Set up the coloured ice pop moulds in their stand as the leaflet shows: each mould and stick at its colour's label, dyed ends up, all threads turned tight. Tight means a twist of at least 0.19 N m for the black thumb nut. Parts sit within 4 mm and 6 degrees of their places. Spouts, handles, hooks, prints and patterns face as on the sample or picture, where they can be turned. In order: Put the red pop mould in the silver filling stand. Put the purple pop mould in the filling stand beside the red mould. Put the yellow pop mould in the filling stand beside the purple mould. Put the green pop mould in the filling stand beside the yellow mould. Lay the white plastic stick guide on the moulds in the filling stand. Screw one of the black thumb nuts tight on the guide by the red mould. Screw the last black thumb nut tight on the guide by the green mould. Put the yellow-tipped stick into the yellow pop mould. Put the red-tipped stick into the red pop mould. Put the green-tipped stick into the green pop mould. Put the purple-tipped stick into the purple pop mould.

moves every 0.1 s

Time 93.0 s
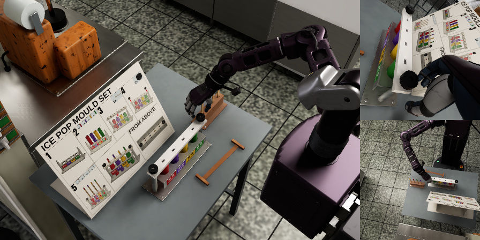C553 R515768460500600499410500457037t513515604i517565605m503564605r489564602l476567592e596695467

R486499471500496500500i500498500r500501500e483494501
R505499462501495500500m500501500e498490501
R527499471500495500500e521491501
R536499485500495500500t509509501e531496500
R521500509500496500500
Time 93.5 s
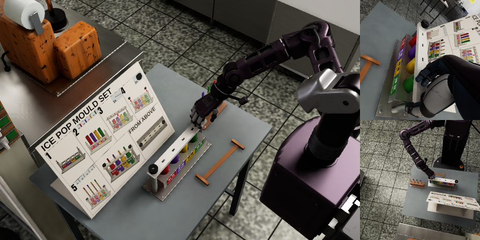C553 R523768450500600500414500449037t513514605i517564605m503564605r489565602l476567592e598692467

R499500526500495500500t501501500
R484500534500495500500
R480501530500496500500r500493499
R477501511500496500500m500494499r500498500
R477500488500496500500i499494500m500498500
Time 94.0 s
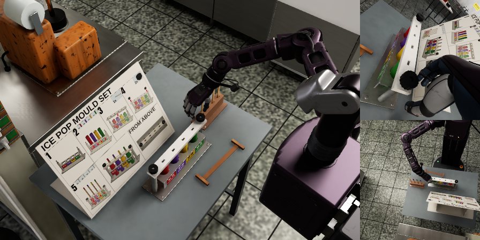C553 R514769460500600499419499442037t513514604i518565605m503564605r490564602l476567592e593698467

R491499469500495500500i500498500e488493500
R511499464501495500500e506489501
R531499476500495500500i500501500
R538499492500496500500t508510500
R520500512500496500500
